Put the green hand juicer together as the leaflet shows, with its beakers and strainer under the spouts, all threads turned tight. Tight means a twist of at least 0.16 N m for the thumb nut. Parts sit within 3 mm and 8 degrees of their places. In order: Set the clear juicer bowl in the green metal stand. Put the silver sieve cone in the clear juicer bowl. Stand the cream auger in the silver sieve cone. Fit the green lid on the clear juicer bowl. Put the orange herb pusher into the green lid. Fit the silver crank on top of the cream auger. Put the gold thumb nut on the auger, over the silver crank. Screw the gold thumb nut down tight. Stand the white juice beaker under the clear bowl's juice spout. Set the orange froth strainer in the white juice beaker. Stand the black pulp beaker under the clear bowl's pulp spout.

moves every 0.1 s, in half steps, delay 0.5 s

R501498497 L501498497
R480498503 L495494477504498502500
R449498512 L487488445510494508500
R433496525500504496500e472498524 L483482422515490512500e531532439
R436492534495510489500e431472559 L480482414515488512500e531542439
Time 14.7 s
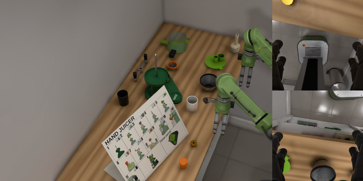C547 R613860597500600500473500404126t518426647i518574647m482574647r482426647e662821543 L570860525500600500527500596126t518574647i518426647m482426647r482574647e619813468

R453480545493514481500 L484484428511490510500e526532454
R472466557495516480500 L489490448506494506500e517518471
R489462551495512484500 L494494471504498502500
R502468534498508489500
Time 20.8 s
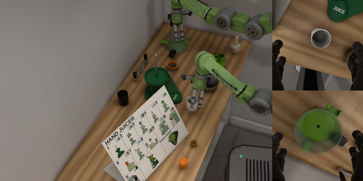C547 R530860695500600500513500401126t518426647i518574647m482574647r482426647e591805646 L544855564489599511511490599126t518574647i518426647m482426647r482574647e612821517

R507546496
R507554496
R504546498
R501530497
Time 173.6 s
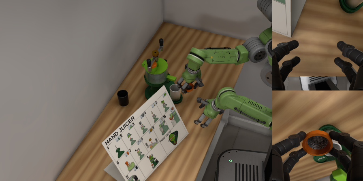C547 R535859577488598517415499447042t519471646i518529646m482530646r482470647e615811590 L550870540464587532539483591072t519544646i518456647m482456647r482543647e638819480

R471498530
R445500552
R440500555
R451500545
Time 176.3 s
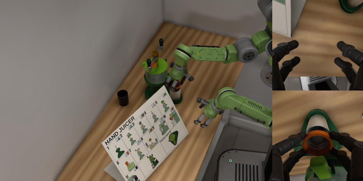C547 R520862588485598515432501427042t519471646i518529646m482530646r482470647e605811591 L550870540464587532539483591072t519544646i518456647m482456647r482543647e638819480

R503510501
R503510501
R502508499
Rt499512497i501485496m501483496r501518495
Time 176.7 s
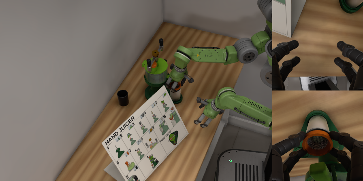C547 R520865588486598515432501427042t519471646i518529646m482530646r482470647e605812591 L550870540464587532539483591072t519544646i518456647m482456647r482543647e638819480

hold
R503502501
hold
Rt500508498i501489498m501488498r501512497
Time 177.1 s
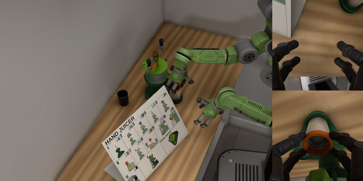C547 R521867588486598515432501427041t519471646i518529646m482530646r482470647e605813591 L550870540464587532539483591072t519544646i518456647m482456647r482543647e638819480

Rt500502499i500497499m500496499r500504499
Rt500499500i500501500m500501500r500499500
Rt500499500i500501500m500501500r500499500
Rt500498500i500501500m500502500r500498500
Rt500498500i500502500m500502500r500498500
Rt500493500i500506500m500506500r500494500
R502498499t500489500i500512500m500511500r500489500
R504496498t500485500i500516500m500515500r500485500
R506496495t500487500i500514500m500512500r500487500
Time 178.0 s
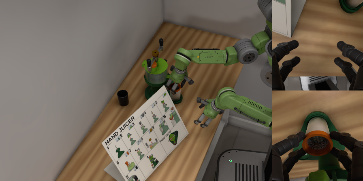C547 R521867588485598514432501427045t519470646i518531646m482532647r482468647e606813591 L550870540464587532539483591072t519544646i518456647m482456647r482543647e638819480

R514496488
R531492473
R548488458r500499500
R555486450
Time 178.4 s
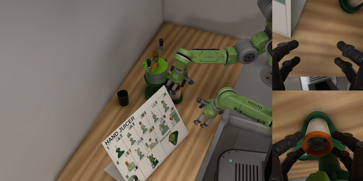C547 R521867588486598514432501427063t519460647i518539646m482540647r482460647e606813591 L550870540464587532539483591072t519544646i518456647m482456647r482543647e638819480

R559484448500498500500
R568476448498488501500
R575462458498480501500
R572440488498480501500
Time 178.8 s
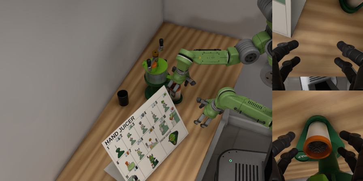C547 R525866584485598515432501427084t519450647i518550646m482549647r482450647e611813590 L550870540464587532539483591072t519544646i518456647m482456647r482543647e638819480

R561428514498486501500
R544440521
R526464516500498500500
R508484507
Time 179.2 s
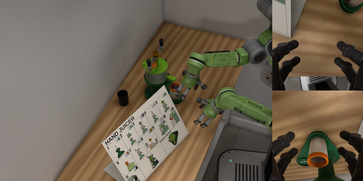C547 R540860572483598513438500422084t519450647i518550646m482549647r482450647e622813592 L550870540464587532539483590072t519544646i518456647m482456647r482543647e638819480

R501496502
hold
hold
B500501500
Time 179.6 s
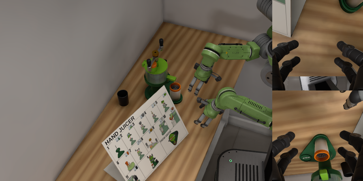C547 R550849575481598511443498418084t519450647i518550646m482550647r482450647e631808595 L550870540463587532539483591072t519544646i518456647m482456647r482543647e638819480

B502507500
B505517500
B508529500
B511540500
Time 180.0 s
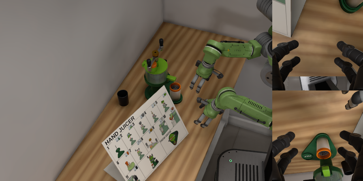C547 R550848575481598511443498418084t519450647i518550646m482550647r482450647e631808595 L550870540464587532539483591072t519544646i518456647m482456647r482543647e638819480

B514549500
B516554500
B516557499
B516558499
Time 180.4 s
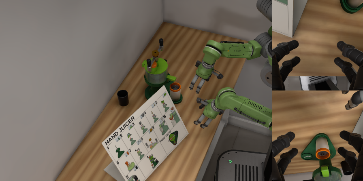C547 R549848573481598510443498418084t519450647i518550646m482550647r482450647e628808589 L548869537463587531539484591072t519544646i518456647m482456647r482543647e636818474

B516556499
R504498504500498500500 B515551500
B513544500
B510536500
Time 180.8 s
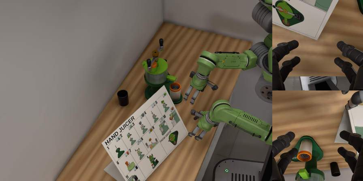C547 R538848551481598511443498418084t519450647i518550646m482550647r482450647e617808569 L538870516464587532539483591072t519544646i518456647m482456647r482543647e625818454

R503500505 B507526500
B504514500
hold
hold
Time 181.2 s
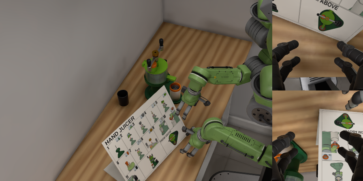C547 R527848530481598511443499418084t519450647i518550646m482550647r482450647e607808548 L527870495464587532539483590072t519544646i518456647m482456647r482543647e615819433

hold
hold
hold
hold
